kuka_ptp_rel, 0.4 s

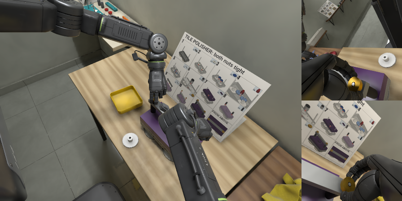R joints 41 30 -74 98 10 -78 83, 506 -100 169, 1 0 -100, 97 -23 1, 26, tips 13 19 105, 20 59 105, 5 58 106, -8 34 56, -18 33 50. L joints 61 26 -87 58 112 -72 -103, 496 114 170, -1 0 -100, 56 83 0, 27, tips 13 -19 105, 20 -58 106, 5 -59 105, -8 -34 56, -18 -33 50. Torso joints 941. Base. Camera 213 -239 724, 38 49 -79, 80 -60 0

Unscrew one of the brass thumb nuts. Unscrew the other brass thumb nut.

R: PTP_REL {A1 7.88, A2 8.98, A3 -8.25, A4 -0.56, A5 18.09, A6 29.60, A7 -34.05}
R: GRIP(7.3)
R: SET_thumb({thumb_x 2.1, thumb_y 20.6, thumb_z -7.7})
R: SET_index({index_x -1.6, index_y -10.9, index_z -3.1})
R: SET_middle({middle_x -1.0, middle_y -8.2, middle_z -4.0})
R: SET_ring({ring_x 0.0, ring_y 0.0, ring_z -3.3})
R: SET_little({little_x 0.3, little_y 0.0, little_z -2.1})
L: PTP_REL {A1 -2.79, A2 11.83, A3 -1.04, A4 19.44, A5 -8.69, A6 26.86, A7 39.44}
L: GRIP(6.5)
L: SET_thumb({thumb_x 4.9, thumb_y -38.1, thumb_z -18.5})
L: SET_index({index_x -2.8, index_y 21.2, index_z -7.9})
L: SET_middle({middle_x -0.6, middle_y 20.3, middle_z -9.3})
L: SET_ring({ring_x 0.1, ring_y 0.2, ring_z -2.4})
L: SET_little({little_x 0.3, little_y 0.1, little_z -1.4})
